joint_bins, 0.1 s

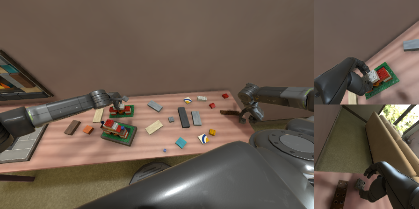R joints 58 90 -100 88 -115 77 -34, 190 -664 49, 1 1 -100, -71 -70 -1, 42, tips 15 18 124, 24 75 125, 7 75 125, -10 41 66, -21 39 59. L joints 78 28 -104 93 39 -53 71, 520 58 95, 1 1 -100, -96 28 -1, 26, tips 15 -26 124, 24 -67 125, 7 -67 125, -11 -42 56, -22 -42 51. Torso joints 380. Base. Head -20 54. Camera 60 -28 663, 55 -20 -81, -34 -94 0

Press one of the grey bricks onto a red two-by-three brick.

128 128 128 127 128 127 128 113 128 128 128 128 128 128 128 128 128 128 128 128 128 128 128 128 128 128 128 128 128 128 30 128 128 128 128 128 128 128 128 128 128 128 128 128 128 128 128 128 128 128 128 128
